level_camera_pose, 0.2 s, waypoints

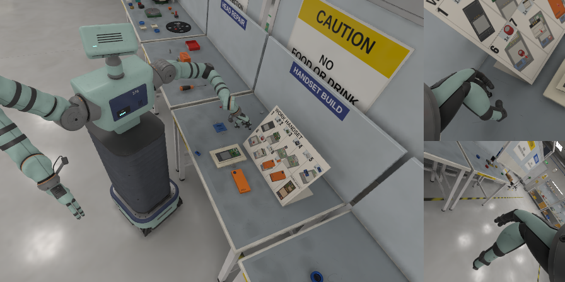R -435 832 379, 0 100 0, 74 0 -67, 81, tips 13 -10 103, 18 89 104, 3 90 105. L 254 968 957, 0 100 -2, -99 0 -12, 18, tips 14 -18 91, 14 -61 92, 5 -37 62. Base. Camera 1041, 6 75 66, 100 -8 0
R391708345500600500574500433081t500500500i500500500m500500500 L563742489500600498401500488018t500500500i500500500m500500500 B500500500

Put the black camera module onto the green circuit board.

L573745500500600499400500498018
